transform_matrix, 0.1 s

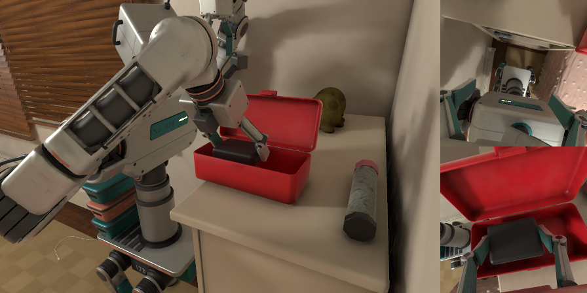R 546 -222 409, 4 58 -81, 100 -6 0, 99. L 336 70 572, 0 0 -100, 0 -100 0, 144. Camera 776 -701 635, -47 80 -38, 87 49 -5
right matrix: 0.050 0.998 0.039 0.546 0.809 -0.064 0.584 -0.222 0.585 0.003 -0.811 0.409; gripper: 0.099
left matrix: 1.000 0.001 -0.002 0.336 0.001 -1.000 0.001 0.070 -0.002 -0.001 -1.000 0.572; gripper: 0.144

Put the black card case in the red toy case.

right matrix: 0.049 0.998 0.038 0.546 0.809 -0.062 0.584 -0.222 0.586 0.002 -0.811 0.377; gripper: 0.089
left matrix: 1.000 0.001 -0.002 0.336 0.001 -1.000 0.001 0.071 -0.002 -0.001 -1.000 0.572
